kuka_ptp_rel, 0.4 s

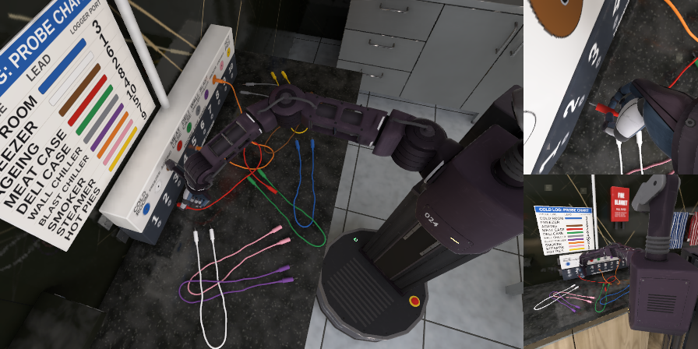R joints 91 66 -109 68 -91 59 -15, 553 -490 55, 76 10 -64, -58 -33 -74, 0, tips 14 30 90, 17 49 91, 5 38 53, -8 36 47, -18 35 43. Torso joints 734. Base. Camera 580 -41 903, -28 -41 -87, -79 61 -3

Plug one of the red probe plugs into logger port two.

PTP_REL {A1 -0.69, A2 -1.48, A3 0.39, A4 -3.44, A5 0.69, A6 -0.27, A7 -0.77}
